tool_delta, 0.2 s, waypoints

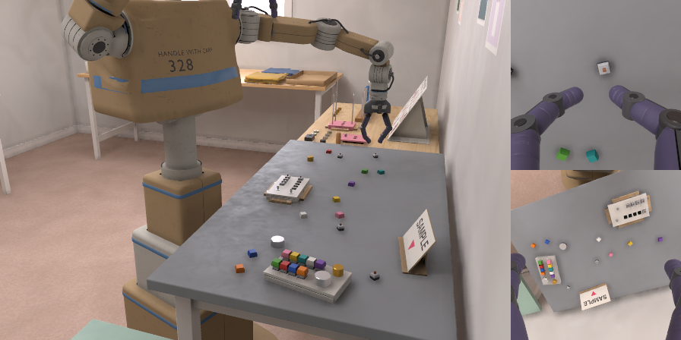R 1 22 1193, 0 100 0, 64 0 77, 126, tips 0 -74 146, 0 74 147. L 428 465 1602, 0 100 0, 100 0 1, 23, tips 0 20 146, 0 -19 147. Base. Camera 1378, 0 34 94, 100 1 0

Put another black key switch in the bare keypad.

R500499500 L500500500500500500501t500500500i500500500 B503514497
